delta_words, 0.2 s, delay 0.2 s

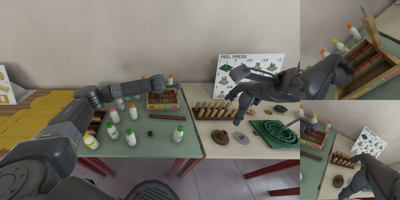R 287 273 234, 0 100 0, 35 0 94, 96, tips 15 -12 123, 24 105 124, 6 106 125, -10 40 66, -21 39 59. L 47 453 487, 0 100 3, -3 3 -100, 2, tips 15 -38 125, 25 -55 126, 6 -55 126, -10 -42 58, -22 -42 52. Base. Camera 513, -2 69 72, 100 2 0

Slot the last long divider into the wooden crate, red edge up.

R right 0 tipaway 0t500500500i499500500m500500500r500500500l501500500 L up 38 tipaway 0 open 12t500507499i499492499m500493499r500500502l500501502 B500500500
